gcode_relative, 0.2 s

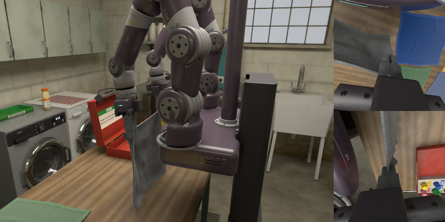R 232 -135 321, -14 -5 -99, 99 0 -14, 3. L 233 149 316, -15 4 -99, -8 100 6, 4. Base. Camera -116 814 623, 31 -91 -29, -94 -33 1

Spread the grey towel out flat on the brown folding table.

T1 G91 G1 X0.0 Y0.0 Z0.0 A0.0 B0.0 C0.0 S0.5
T2 G91 G1 X0.0 Y0.0 Z0.0 A0.0 B0.0 C0.0 S0.0
